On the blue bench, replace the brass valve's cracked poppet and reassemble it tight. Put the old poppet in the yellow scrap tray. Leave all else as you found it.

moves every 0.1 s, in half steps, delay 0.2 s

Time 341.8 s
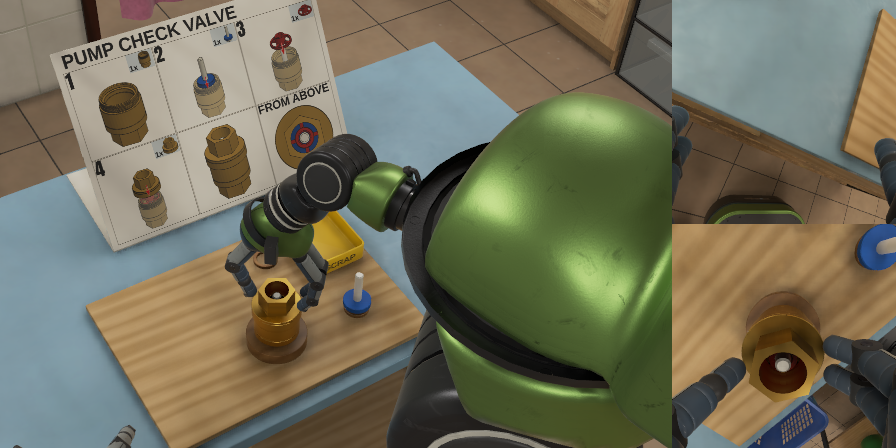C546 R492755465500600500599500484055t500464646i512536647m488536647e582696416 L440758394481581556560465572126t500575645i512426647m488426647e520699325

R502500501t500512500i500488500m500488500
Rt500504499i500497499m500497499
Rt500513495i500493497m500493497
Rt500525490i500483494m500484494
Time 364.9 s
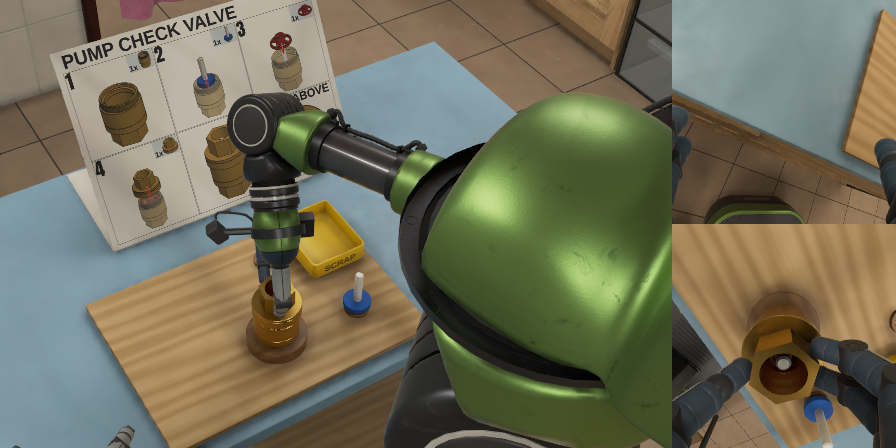C546 R491754465499600500482500598040t500470645i512527646m488526646e559682434 L439758394481581556560465572126t500575645i512426647m488426647e520699325

R503500499500618500500t500495500i500508500
R504498497500636500500t500498501i500505501m500505501
R502498496499644502500
R503498495501648503500t500500501
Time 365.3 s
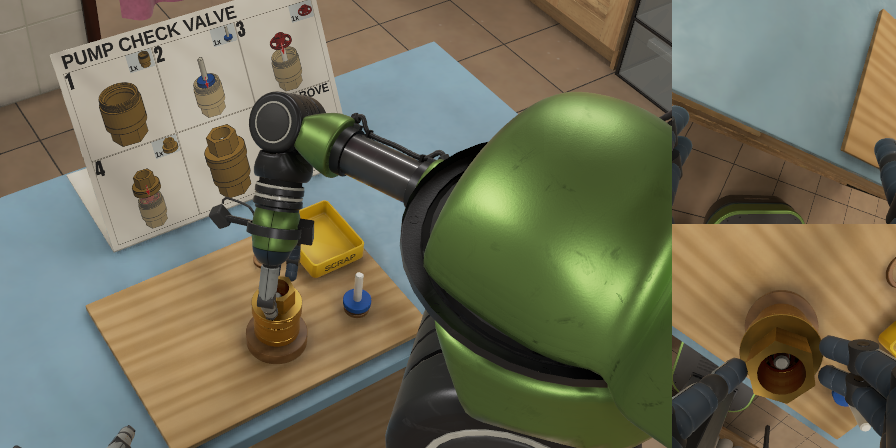C546 R491754465500600501520499598050t500465645i512533646m488532646e564685431 L440758394481581556560465572126t500575645i512426647m488426647e520699325

R502498496501648503500i500499500
R502498496501648503500
R499496497502642505500
R499496497502632505500t500502500i500498500m500498500
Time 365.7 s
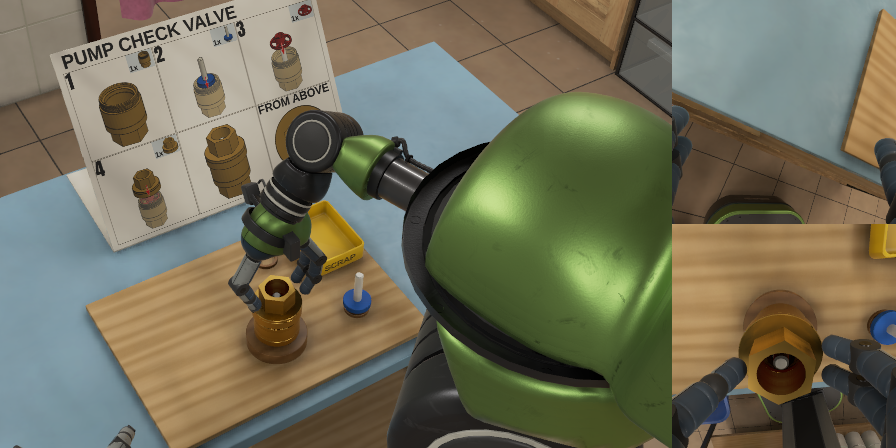C546 R492754465502600500589498545053t500464646i512535647m488534647e575693423 L440758394481581556560465572126t500575645i512426647m488426647e520699325

R497496496503606504500t500505500i500495500m500495500
R498496499503576504500t500505500i500494500m500495500
R498498499503546504500t500501500i500494500m500495500
Rt500499500i500495500m500495500
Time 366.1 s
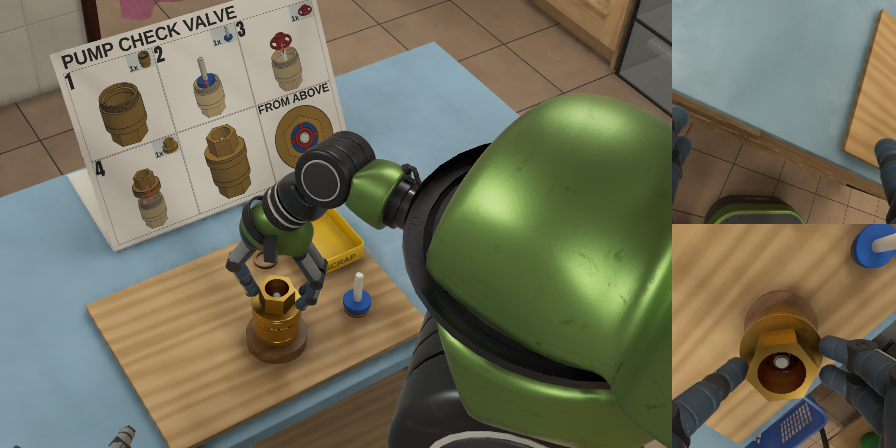C546 R492754465501600499598499478048t500467646i512532647m488532647e582696416 L440758394481581556560465572126t500575645i512426647m488426647e520699325

R503498499502500501500t500507499i500495499m500495499
R503498499500480500500t500520494i500487496m500487496
R503500499500446500500t500530488i500478492m500480493
R503500499500410500500t500524491i500482494m500484495
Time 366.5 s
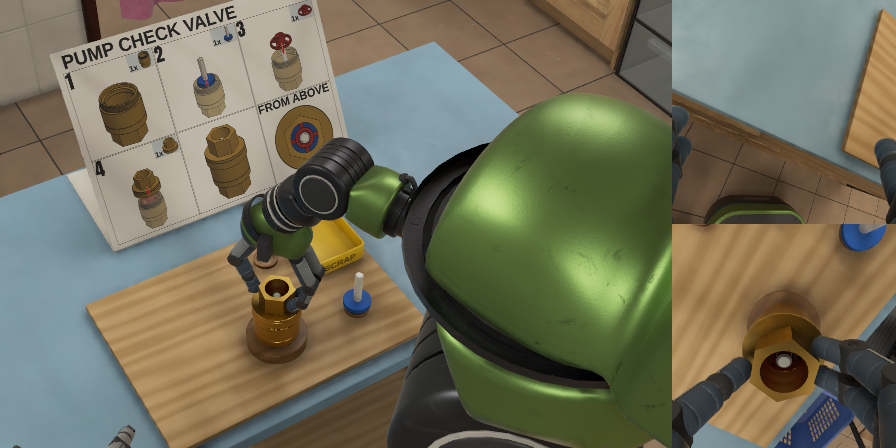C546 R491754465500600500594500466039t500470645i512527647m488526646e583696415 L440758394481581556560465572126t500575645i512426647m488426647e520699325

R504498497500380500500t500524491i500481494m500483495
R505498498500362500500t500523493i500482495
R503498499497352501500t500522493m500484495
R503498499497348501500i500483495
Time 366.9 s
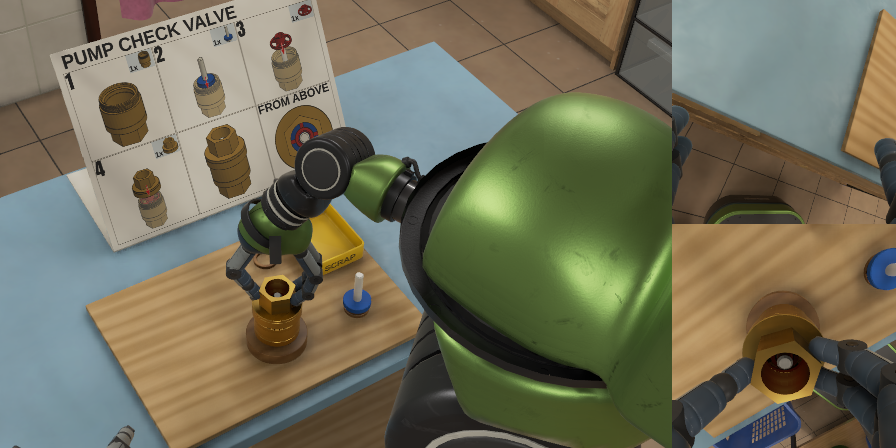C546 R491754465501600501600499504035t500473644i512526646m488525646e581695418 L439758394481581556560465572126t500575645i512426647m488426647e520699325

R503498499497348501500
R504498500496348500500t500520494i500484496m500485496
R504498500496352500500
R504496500496360500500t500519494i500485496m500487496
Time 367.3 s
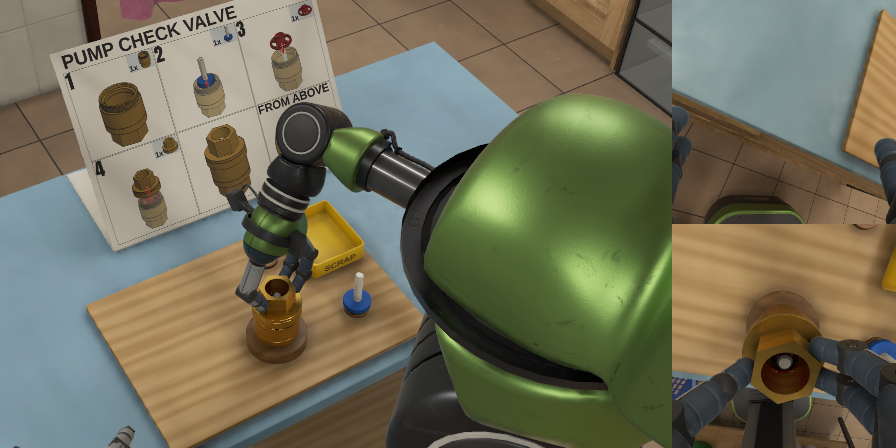C546 R491754465500600502558498581035t500473644i512526646m488525646e572691426 L439758394480581556560465572126t500575645i512426647m488426647e520699325

R504498500496388500500t500509498i500493499m500494499
R504498500496424498500t500500499i500501500m500501500
R503498499496458498500t500499500i500502500m500502500
R503498499t500498500i500503500m500503500
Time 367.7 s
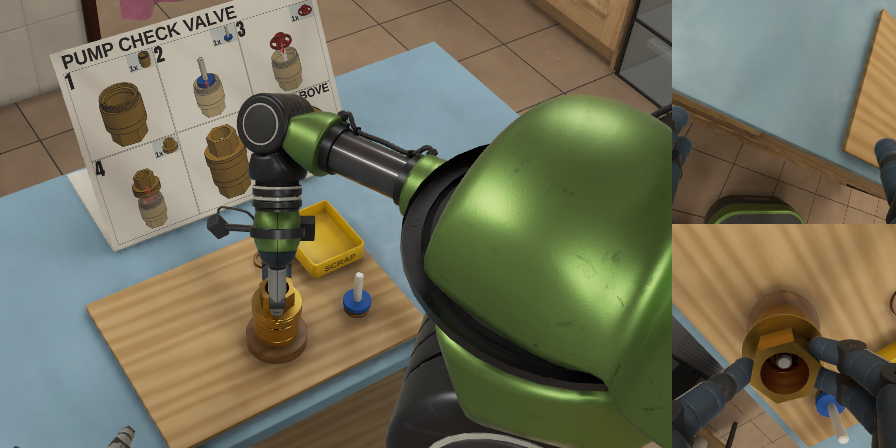C546 R491754465499600501491499600037t500471645i512526647m488525646e561683433 L439758394481581556560465572126t500575645i512426647m488426647e520699325

Rt500497500i500504500m500504500
Rt500495500i500506500m500507500
Rt500494501
Rt500497501i500504500
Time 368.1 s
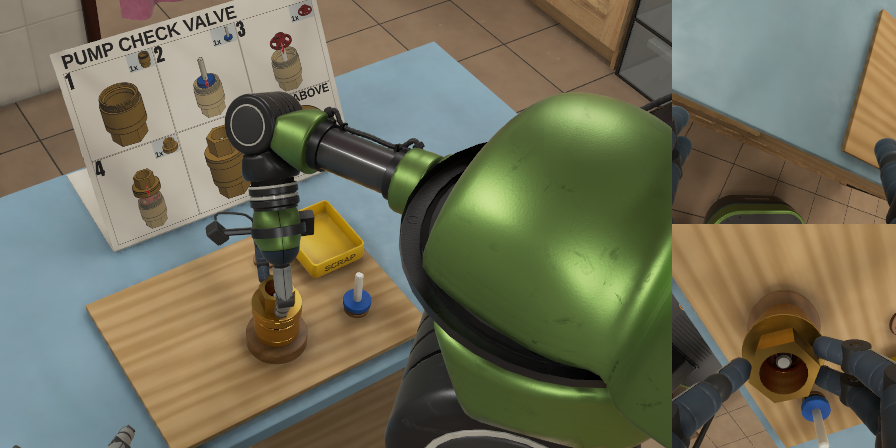C546 R491754465500600500479500598044t500468645i512530647m488529646e558681434 L439758394481581556560465572126t500575645i512426647m488426647e520699325

Rm500502501
Rt500501500
R503498499500502500500
R503498499500514500500
R503498499502534501500
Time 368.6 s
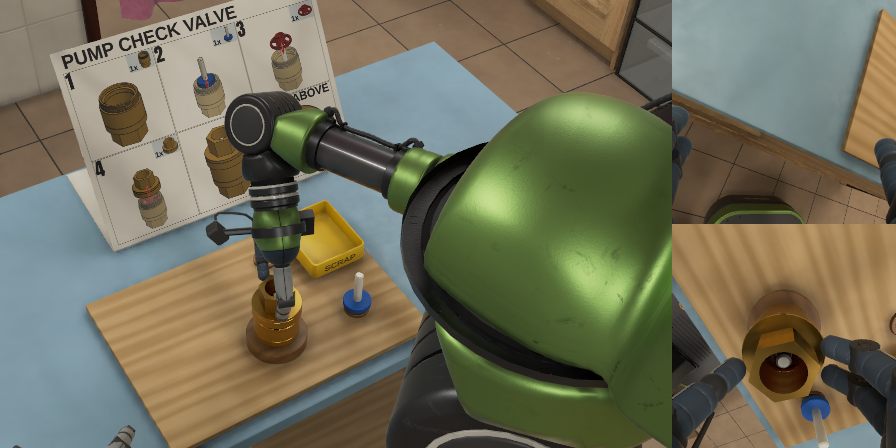C546 R491754465500600500478500598053t500464645i512534647m488534647e558681434 L440758394481581556560465572126t500575645i512426647m488426647e520699325

R503500499502568501500
R504500497502600501500
R504498497500626500500
R504498497499640502500
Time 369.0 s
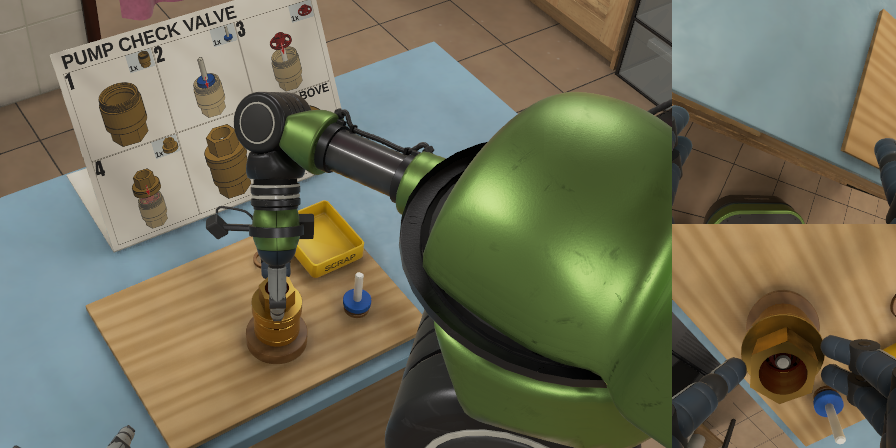C546 R491754465500600501501499600053t500464645i512534647m488534647e560683433 L439758394481581556560465572126t500575645i512426647m488426647e520699325

R504498497499646502500
R502498496501648503500
R502496496501650503500
R500496496503648504500
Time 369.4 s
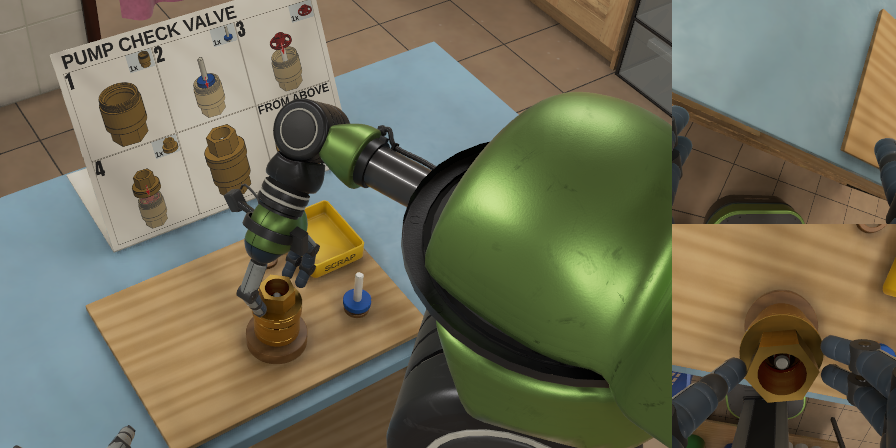C546 R492754465501600501570499572053t500464645i512534647m488534647e571690427 L440758394481581556560465572126t500575645i512426647m488426647e520699325

R499496497502640505500
R499498497502624505500t500505500i500495500m500495500
R498498499503592504500
R498498499503562504500t500505500i500495500m500495500
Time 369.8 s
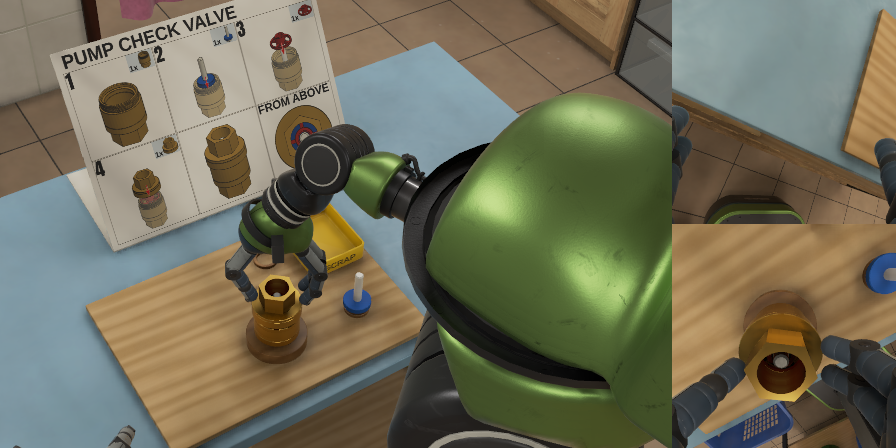C546 R492754465502600500600498499052t500464645i512534647m488534647e580695418 L440758394481581556560465572126t500575645i512426647m488426647e520699325

R500498500502534501500t500499500i500495500m500495500
R503498499502514501500t500503499i500498499m500497499
R503498499502492501500t500516496i500489497m500488497
R503498499500468500500t500529490i500479494m500479493
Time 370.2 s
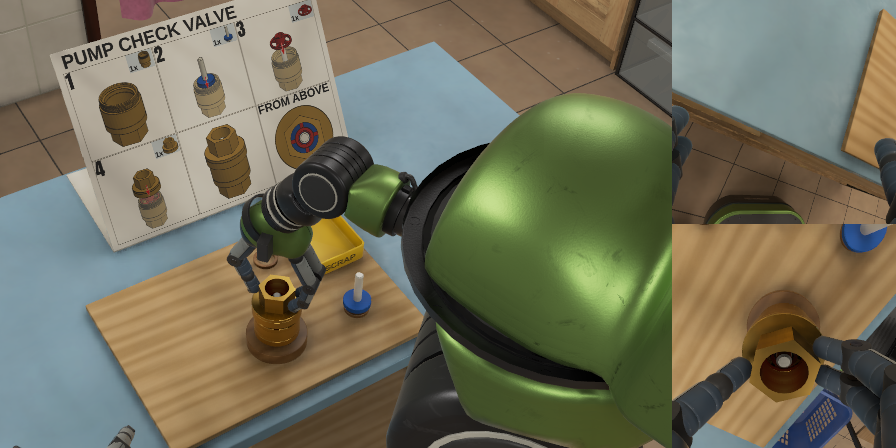C546 R491754465500600500594500467043t500468646i512529647m488528647e582696415 L439758394481581556560465572126t500575645i512426647m488426647e520699325

R503500499500430500500t500534485i500474491m500475491
R504498497498394499500t500530487i500477492m500477492
R504498497500368500500t500528489i500479493m500478493
R504498497499354502500t500525491i500480494m500480493
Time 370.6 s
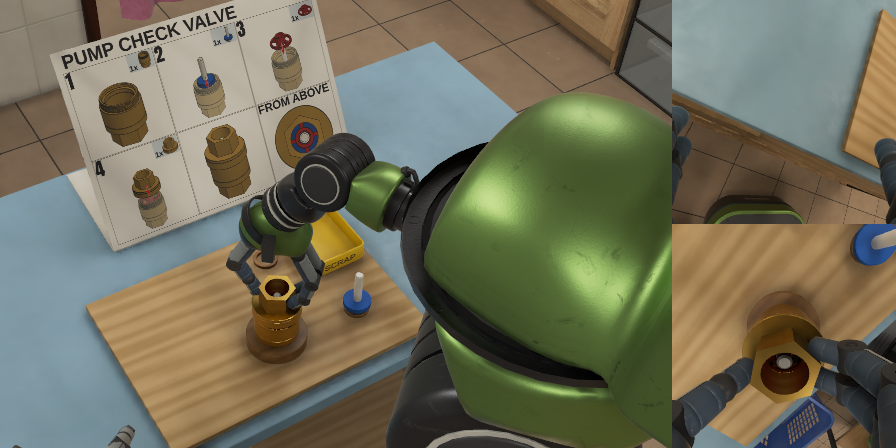C546 R491754465501600500598499479035t500472644i512525646m488524646e582696416 L439758394481581556560465572126t500575645i512426647m488426647e520699325

R503498499496350503500t500524492i500482495m500481494
R503498499496348503500t500523492m500482494
R504498500496348500500t500522493i500483495
R504498500496350500500t500521493m500483495
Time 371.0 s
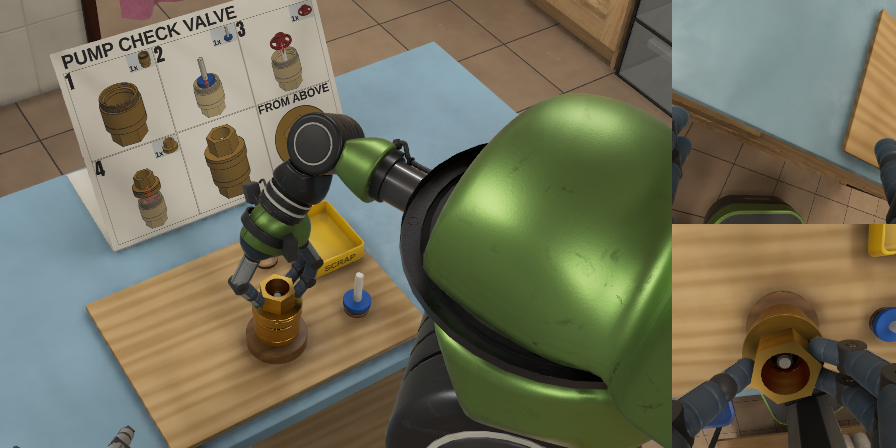C546 R491754465501600502586498551035t500473644i512525646m488525646e576693422 L439758394481581556560465572126t500575645i512426647m488426647e520699325

R504498500496356500500i500484495m500484495
R503498499496372500500t500515496i500489497m500489497
R504496500496406498500t500504499i500497499m500497499
R504498500496444498500t500499500i500501500m500501500
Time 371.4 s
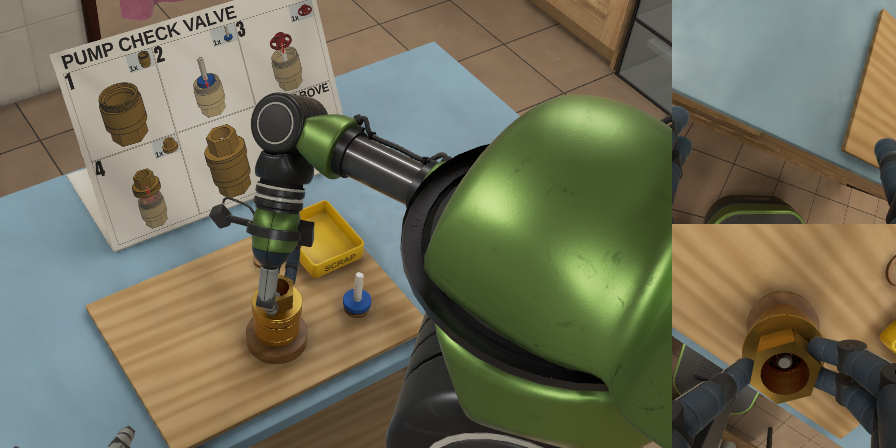C546 R491754465499600501512499599035t500472644i512525646m488524646e565686431 L439758394480581556560465572126t500575645i512426647m488426647e520699325

R504498500498484499500t500498500i500502500m500502500
R503498499500522500500t500498500i500503500m500503500
R504498500500564500500t500497500i500505500m500505500
R504498497500600500500t500495500i500507500m500507500
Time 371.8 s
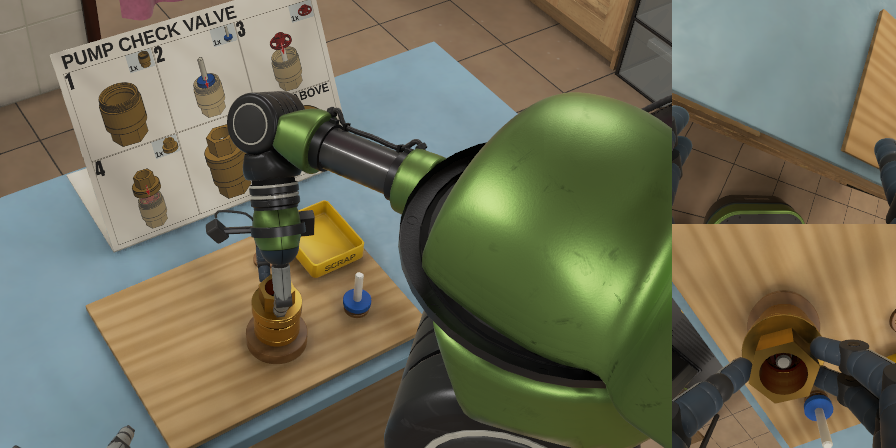C546 R491754465499600500483500599040t500469645i512527646m488526646e558682434 L439758394481581556560465572126t500575645i512426647m488426647e520699325

R504498497500626500500t500496501
R504498497500640500500t500498501i500503501m500504501
R504498497499646502500
R502498496501648503500
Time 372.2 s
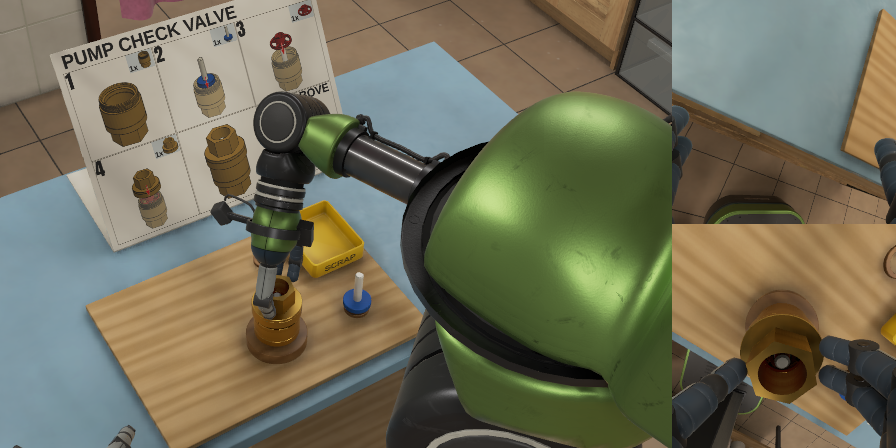C546 R491754465501600501536499593051t500465645i512533646m488533646e565686431 L440758394481581556560465572126t500575645i512426647m488426647e520699325

R502498496501648503500
R500496496503646504500
R500496496503640504500
R499496497502624505500t500505500i500495500m500494500
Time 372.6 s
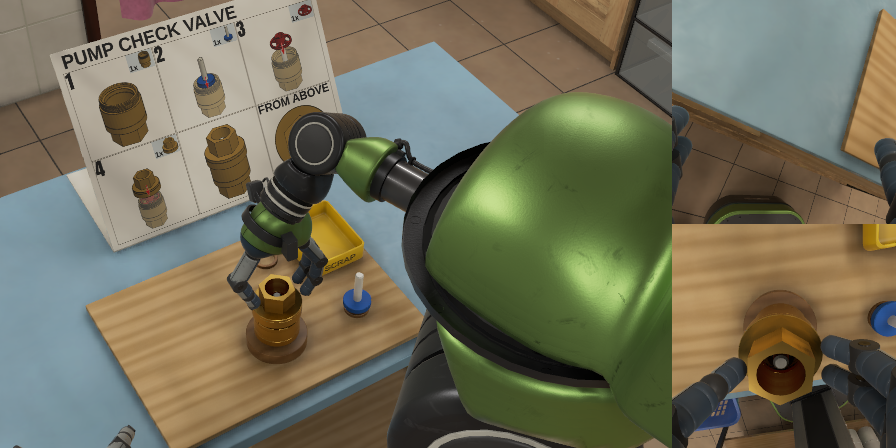C546 R492754465502600500588498547053t500465645i512534647m488534647e576693422 L440758394481581556560465572126t500575645i512426647m488426647e520699325

R498498499502594505500
R498498499503564504500t500501500i500495500m500494500
R500498500502536501500t500499500i500494500m500495500
Rt500506499i500496499m500495499
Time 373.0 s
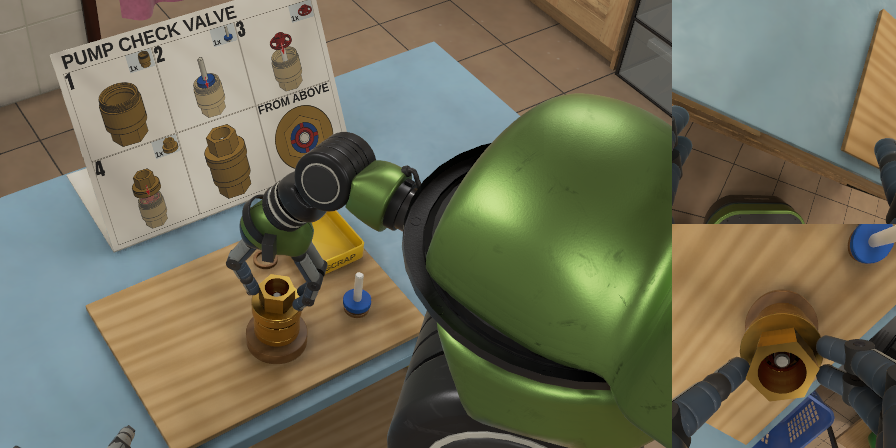C546 R492754465501600499598499479047t500467646i512531647m488531647e582696416 L440758394481581556560465572126t500575645i512426647m488426647e520699325

Rt500518495i500488496m500488496
Rt500529489i500480493m500480493
Rt500529488i500478492m500479492
Rt500527490i500479493m500479493
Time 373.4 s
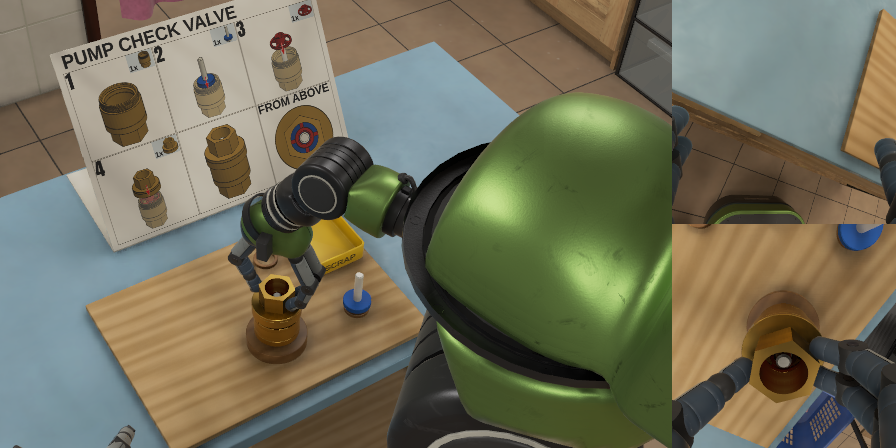C546 R491754465500600500593500464037t500471645i512526646m488524646e582696415 L440758394481581556560465572126t500575645i512426647m488426647e520699325

R504496497502498501500t500529489i500477493m500477492
R504496497502486501500t500531487i500475491m500475490
R504496497500468500500m500474490
R504498497500436500500t500532486i500475491
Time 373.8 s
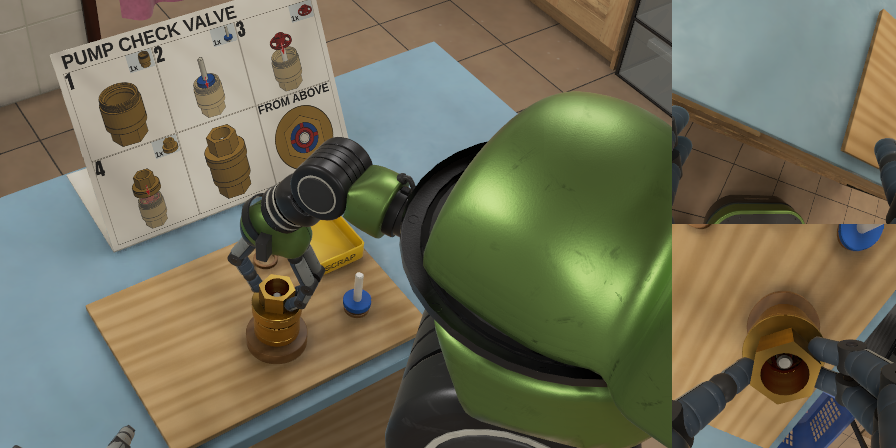C546 R491754465501600500593500464035t500473644i512525646m488524646e582696415 L439758394481581556560465572126t500575645i512426647m488426647e520699325

R503498499498404499500
R503498499499382502500
R503498499497370501500
R503496499496366503500
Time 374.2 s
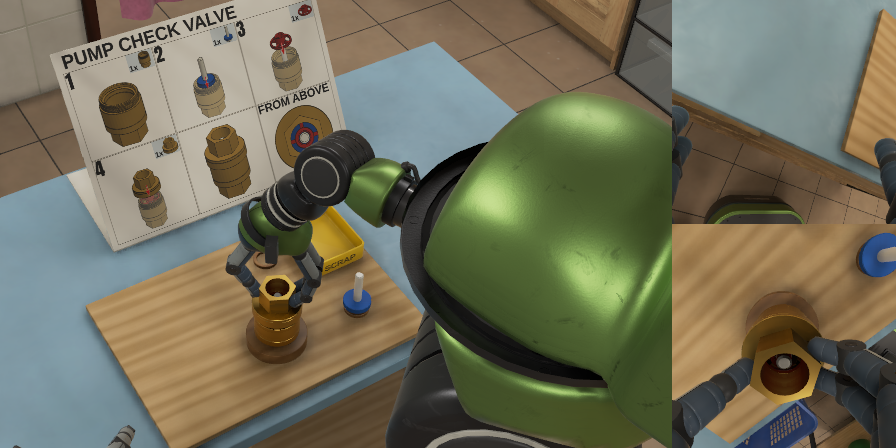C546 R491754465501600501600499491035t500473644i512525646m488524646e581696417 L439758394481581556560465572126t500575645i512426647m488426647e520699325

R503496499496366503500
R503496499496372503500
R503492499497384501500
R504488497497414501500
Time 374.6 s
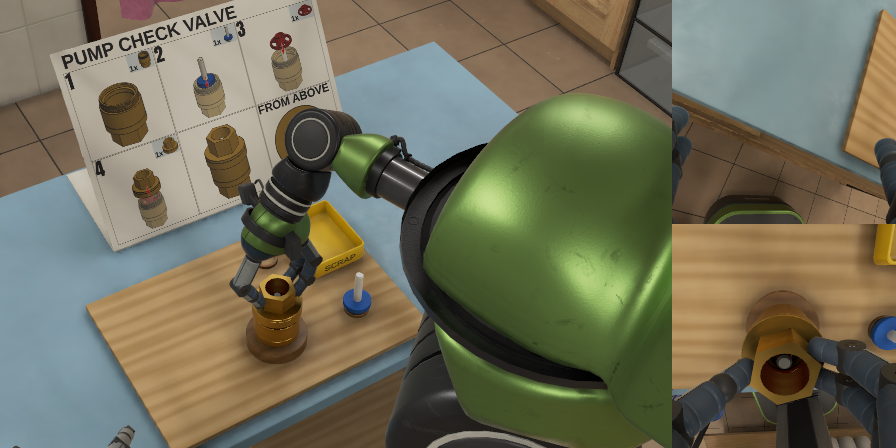C546 R491754465501600501576499565035t500473644i512525646m488524646e575692423 L439758394481581556560465572126t500575645i512426647m488426647e520699325

R503486499497446501500
hold
R503490499
hold
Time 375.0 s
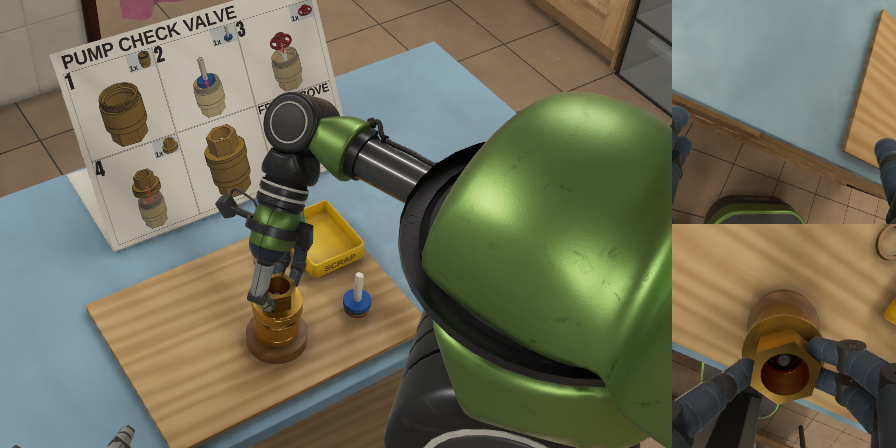C546 R491753465500600500541500591035t500473644i512525646m488524646e568688429 L439758394481581556560465572126t500575645i512426647m488426647e520699325

hold
hold
R501478498
R500462496
R486446479500498500500
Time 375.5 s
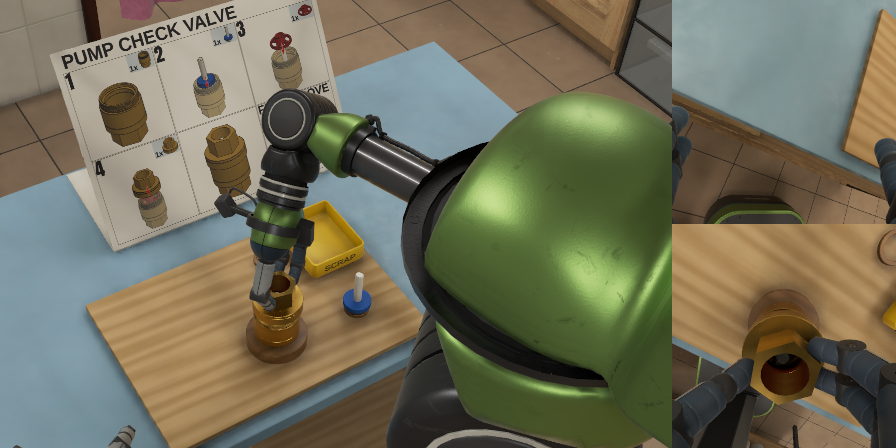C546 R491752465500600500537500593035t500473644i512525646m488524646e567688430 L440758394481581556560465572126t500575645i512426647m488426647e520699325

R470442458
R449454432500494500500
R435474412500494500500
R427498401500492500500
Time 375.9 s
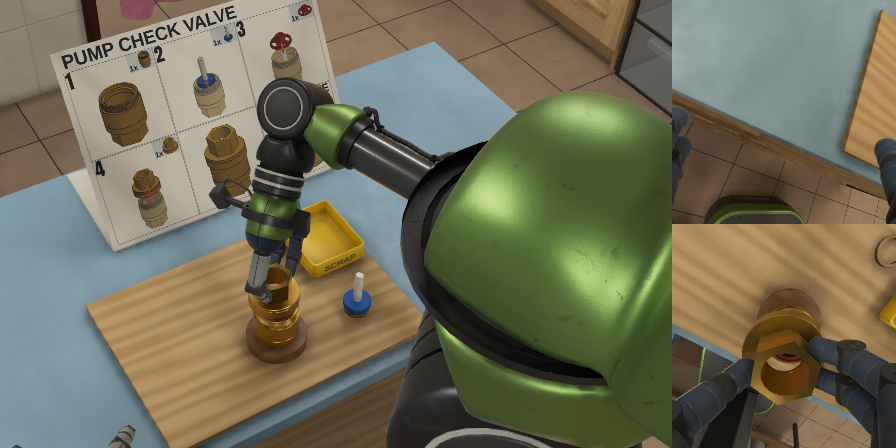C546 R489746463500600500537500593035t500473644i512525646m488524646e567688429 L440758394480581556560465572126t500575645i512426647m488426647e520699325

R427520401500492500500
R441552421500492500500
R461584445499492502500
R479604470499492502500
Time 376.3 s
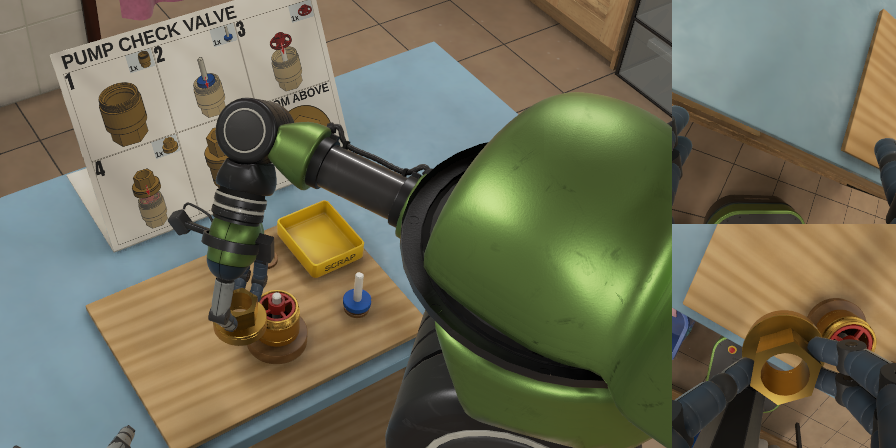C546 R478745448500600500533500594035t500473644i512525646m488524646e561686424 L439758394481581556560465572126t500575645i512426647m488426647e520699325

R494606486499492502500
R500588496
R504566500
R504544500501498503500
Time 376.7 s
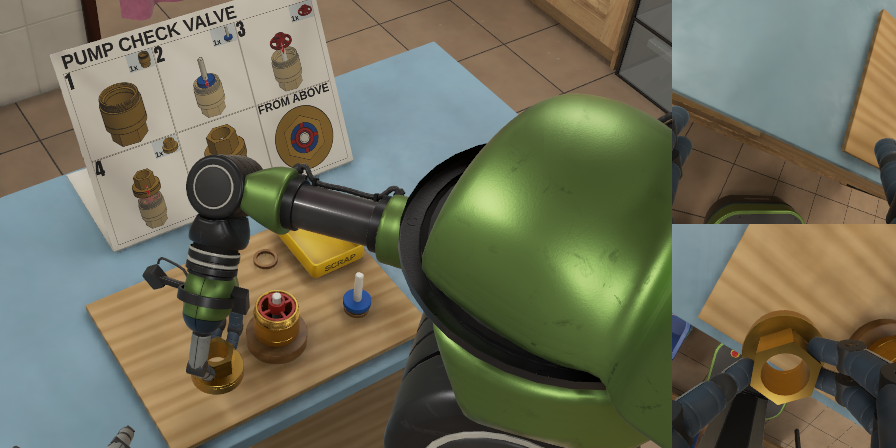C546 R473757441500600500529500596035t500473644i512525646m488524646e555683424 L439758394481581556560465572126t500575645i512426647m488426647e520699325

R505532498t500524491i500481493m500480493
R503518499t500508498i500493498m500493498
R503508499t500499500i500501500m500501500
Rt500498500i500502500m500502500
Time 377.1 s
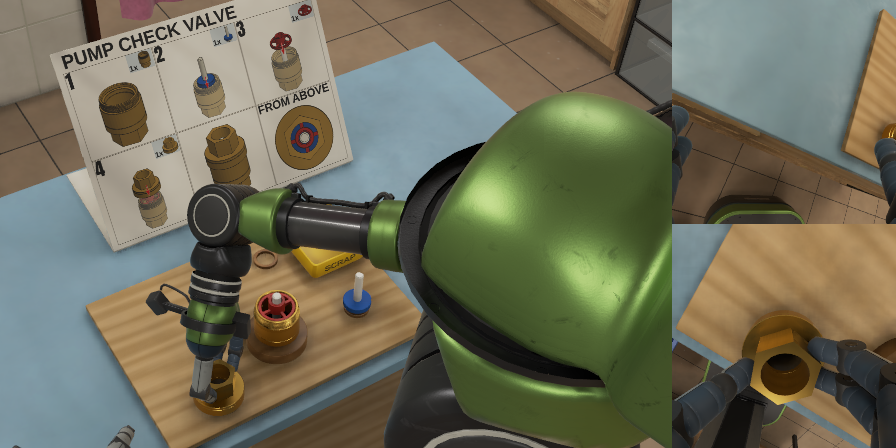C546 R473769441500600500527500596035t500473644i512525646m488524646e551680425 L439758394481581556560465572126t500575645i512426647m488426647e520699325

Rt500498500i500503500m500503500
R504500500t500497500i500504500m500504500
Rt500494500i500507500m500507500
Rt500494501
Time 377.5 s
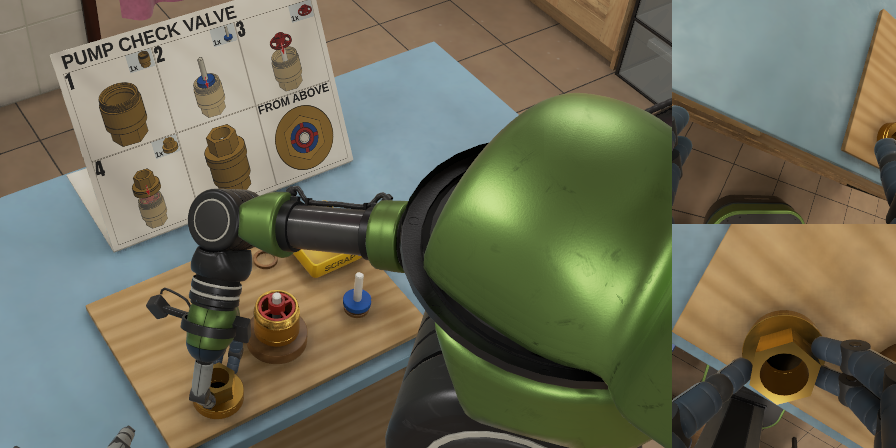C546 R473770441499600500527500596041t500469644i512528646m488527646e551679426 L439758394481581556560465572126t500575645i512426647m488426647e520699325

Rt500498501
Rt500500501i500502501
Rm500501501
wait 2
R503482499
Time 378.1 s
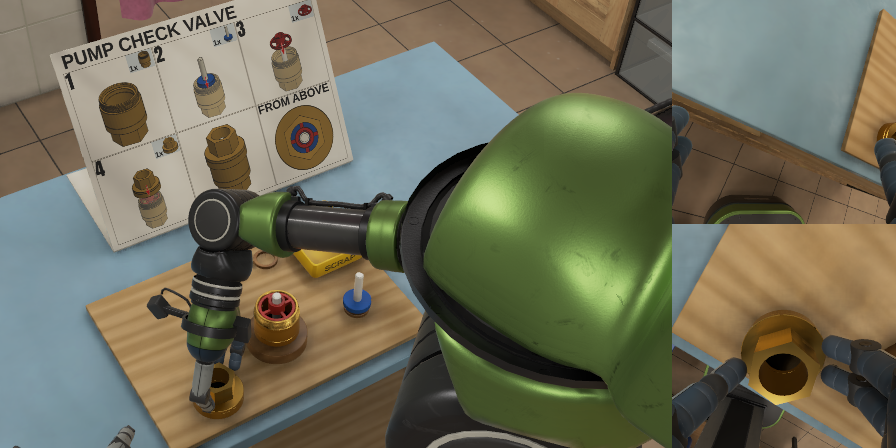C546 R473771441499600500527500596053t500465645i512535647m488534646e551679426 L439758394481581556560465572126t500575645i512426647m488426647e520699325

R503462499
R504432500
R507408504t500504500i500496500m500495500
R522398522501496498500t500512500i500488500m500487500
R538404544501494498500t500512500i500488500
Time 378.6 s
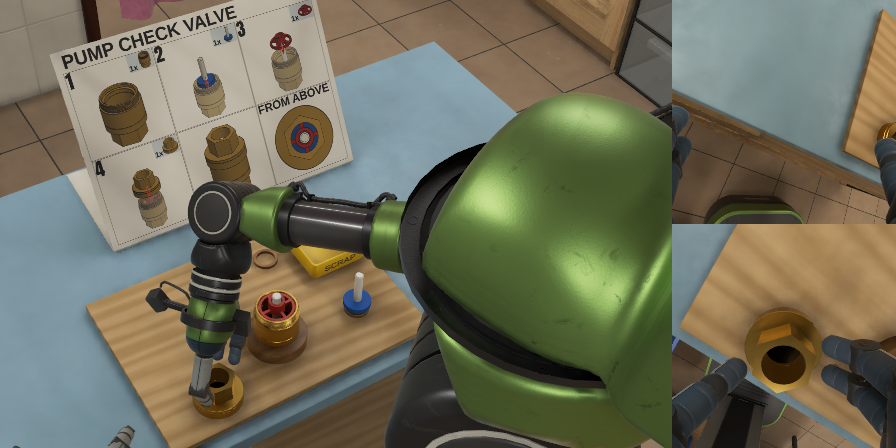C546 R473766441499600500527500596053t500465645i512535647m488534647e553681425 L439758394481581556560465572126t500575645i512426647m488426647e520699325

R558430567501490498500t500504499i500496499m500496499
R572458585498490499500t500514495i500488496m500488496
R577480592498488499500t500503499i500497499m500497499
R573492588498488499500t500513496i500489497m500489497
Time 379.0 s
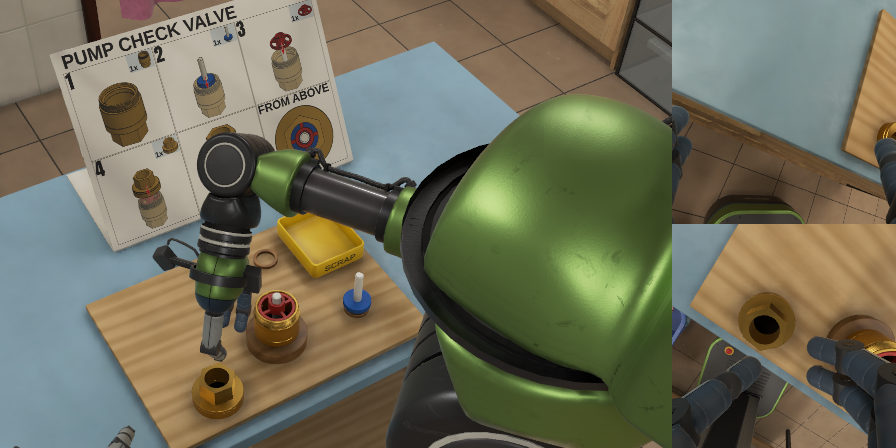C546 R476752445499600501525500597032t500475645i512525647m488523647e559685425 L440758394481581556560465572126t500575645i512426647m488426647e520699325

R561496571501490498500t500496503i500502502m500503502
R546498552t500504500i500497500m500497500
R528498529501496498500t500493503i500504502m500506502
R515498514m500504501
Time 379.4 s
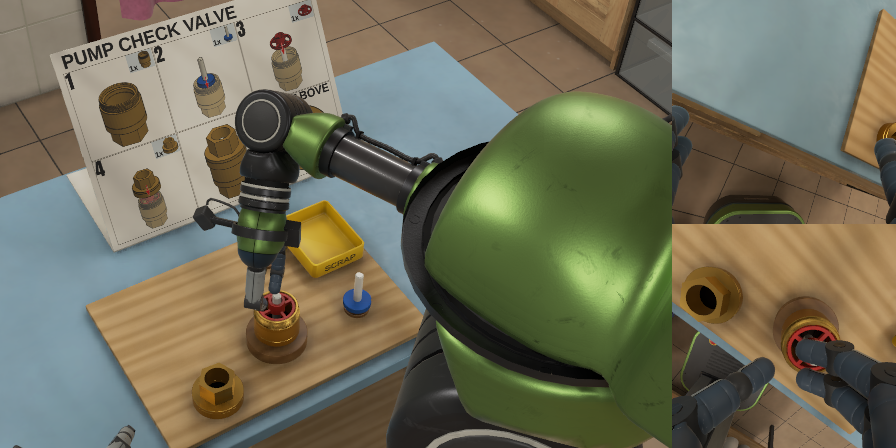C546 R487749459499600500519501598014t500485642i512517644m488515644e563686430 L440758394481581556560465572126t500575645i512426647m488426647e520699325

R506498505
hold
hold
hold
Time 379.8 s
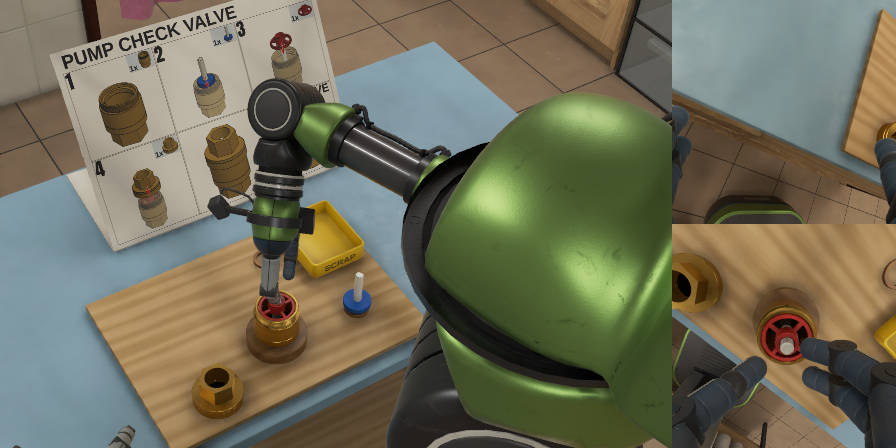C546 R491749464500600500516500599024t500479645i512520646m488520646e564686431 L440758394481581556560465572126t500575645i512426647m488426647e520699325

R503512499
R501524498
R501536498
R501540498
R502536501
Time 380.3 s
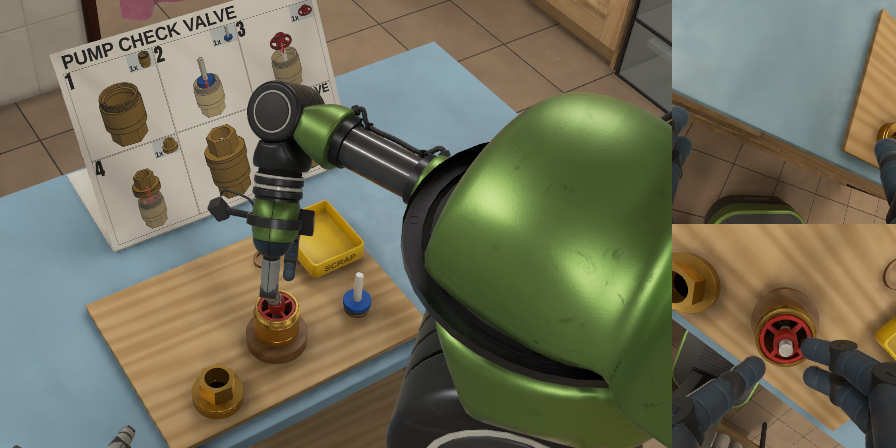C546 R491750465500600500516500599025t500478646i512520646m488521646e564686431 L440758394481581556560465572126t500575645i512426647m488426647e520699325

R503530499
hold
hold
R503502499
